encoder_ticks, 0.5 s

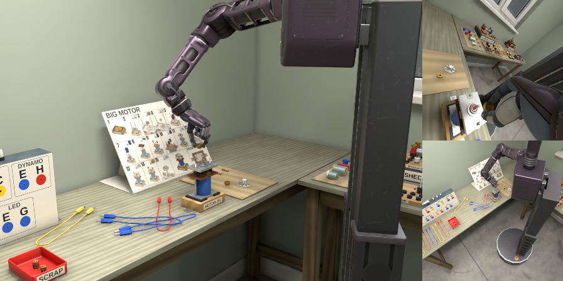R joints 81 39 -132 79 -67 74 25, 372 -267 204, 0 0 -100, -99 -10 -1, 8, tips 14 25 104, 13 52 105, 6 38 53, -8 36 47, -18 35 43. Torso joints 925. Base. Camera 84 1118 599, 17 -95 -26, -98 -18 0
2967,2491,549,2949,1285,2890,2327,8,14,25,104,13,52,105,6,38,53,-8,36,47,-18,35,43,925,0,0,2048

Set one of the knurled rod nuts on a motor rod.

2999,2373,433,3123,916,2878,2119,0,15,37,101,15,40,102,6,38,53,-8,36,47,-18,34,43,925,0,0,2048
